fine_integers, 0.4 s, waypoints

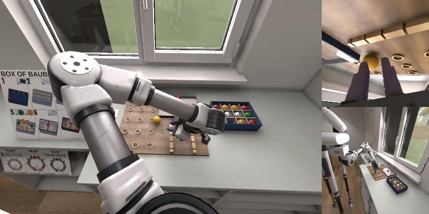R 618 83 70, 33 59 -73, -94 16 -30, 20. Base. Head 16 45. Camera 248 22 561, 68 19 -71, 28 -96 0
61832,8271,7035,-16523,17581,2823,2000,0,0,0,2790,7871

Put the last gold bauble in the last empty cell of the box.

64601,12871,8243,-19472,20820,1236,2000,-7,23,0,2795,7870
